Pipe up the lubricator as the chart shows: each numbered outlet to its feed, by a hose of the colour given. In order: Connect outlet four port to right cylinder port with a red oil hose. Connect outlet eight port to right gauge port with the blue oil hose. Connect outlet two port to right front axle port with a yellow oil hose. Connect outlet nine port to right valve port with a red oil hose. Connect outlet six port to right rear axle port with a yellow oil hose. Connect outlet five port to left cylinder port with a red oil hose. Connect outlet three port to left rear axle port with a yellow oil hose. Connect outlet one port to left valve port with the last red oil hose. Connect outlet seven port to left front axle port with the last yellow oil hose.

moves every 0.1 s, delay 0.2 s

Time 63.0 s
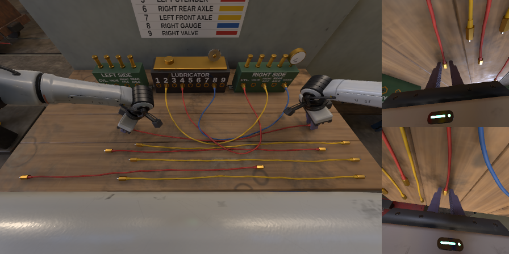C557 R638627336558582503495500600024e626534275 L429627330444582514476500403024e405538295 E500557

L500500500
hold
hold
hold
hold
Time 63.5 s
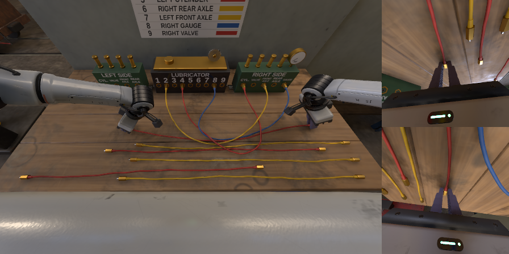C557 R638627336557582503495500600014e626534274 L429627330444582514476500403014e405538295 E500557

hold
R498487500 L502487500
R496473500e503486495 L505473501e498493499
R494461501500496500500 L507461501500503500500e497478500
R495456502500491499500e505490493 L510457503500507500500e499470500
R500460506500487500500e510487482 L517460507500511500500
R506467509500484500500 L524467511499514500500
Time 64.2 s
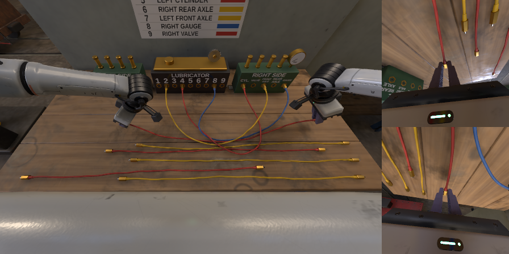C557 R636612337557582507488500599014e629528270 L432612331446582517471501404014e403530294 E500557

R507475511500483500500 L528474513500515500500
R504480512500483500500 L529479514501514500500
R497485513500482500500 L531485514501513499500
R490491514500482500500 L533490515502513497500
R483496514500483500500 L540495516503515495500
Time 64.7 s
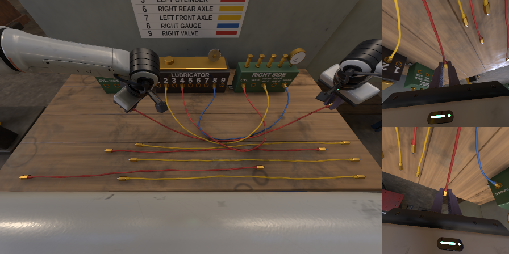C557 R638599342552582523460499592014e633525261 L445599337451582530449501414014e408523296 E500557

R479498514500483500500 L547499517503516494500
R475500514500483500500 L551502517504516493500
R472503514500483500500 L552505517504515492500
R469505514501483501500 L552506516504515491500
R468506514501483501500 L552506516504515491500
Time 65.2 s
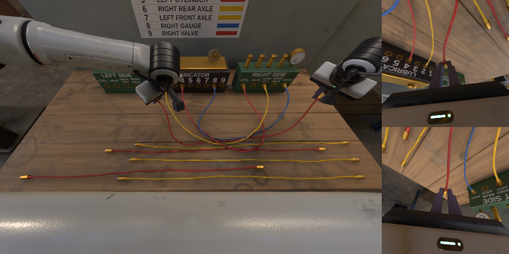C557 R625597351541582540430500571014e634525260 L473598348473584547426513434014e420523301 E500557

R467506514500482500500e496498508 L552506516505515491500
R466506515500482500500e495497510 L552506515505515492500
R466505515500482501500e494498511 L552506515504516492500
R466506514500482501500 L552506515504516491500
R466506513500483500500 L552506514504515491500
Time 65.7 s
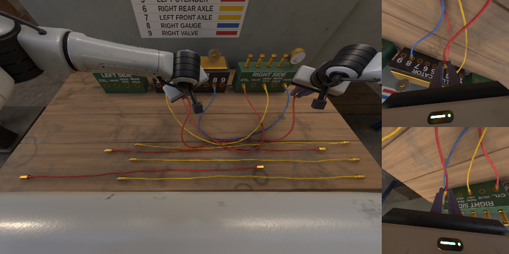C557 R607600358525582552410499544014e631524265 L501601356500582558413529459014e429528304 E500557

R466506513500483500500 L552505514505515492500
R467506513500482501500 L553505514505515492500
R468506514500483501500 L552506514504515491500
R471509515500485500500 L545508515504513492500
R476512516501488500500 L536512517503510493500
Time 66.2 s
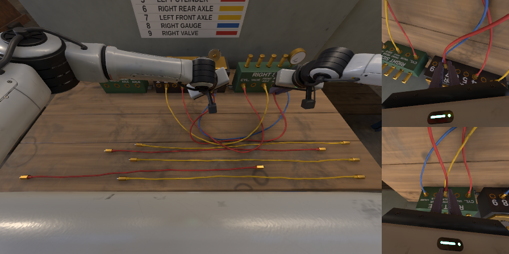C557 R590604365508582556401499515014e629524270 L527604364526576560411543485014e438534305 E500557

R484517517501492501500 L522518519502507496500
R492521519500495501500e487504517 L510521519
R497519519 L502519519501501499500
R499512517 L499514518
R499506515 L499507517
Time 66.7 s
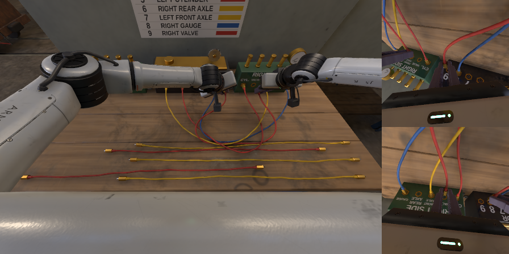C557 R581613375498582557400499498014e621527280 L541613374540571558413550499014e449544304 E500557

R500501514 L499503514
R501500509 L499500509
R500500503
hold
hold
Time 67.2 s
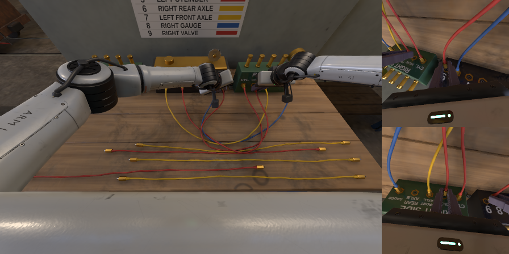C557 R580615381498582557400499498014e617528284 L541615380540571558413550499014e453546303 E500557

R500500502500501499500 L499500502
R500500504 L499501505499499500500
R500500505 L499501506
R500500505 L500500505
R500499505 L500499505
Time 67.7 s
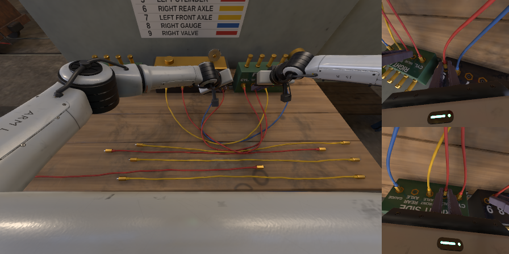C557 R580615383499582557400500499014e616528285 L540615382540571558413550498014e454546303 E500557

R500499506 L499499506
R500499507 L499499508
R500499509 L499499509
R500499510 L499499510
R500498511 L499499512
